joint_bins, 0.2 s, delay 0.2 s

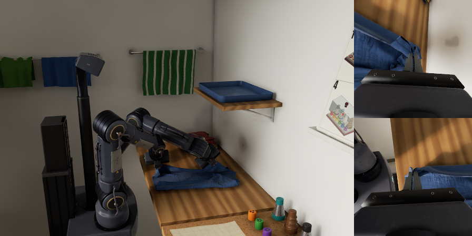R joints -14 2 19 131 23 33 -72, 291 19 66, 12 64 -76, 99 -10 8, 3. L joints -60 62 -27 63 -44 78 157, 556 -46 85, 52 59 -62, 76 0 65, 3. Torso joints 361. Base. Camera 62 -1448 729, 21 94 -27, 98 -22 -1

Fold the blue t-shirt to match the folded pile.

136 129 121 137 155 127 89 3 131 142 137 113 121 140 131 2 128 128 128 128
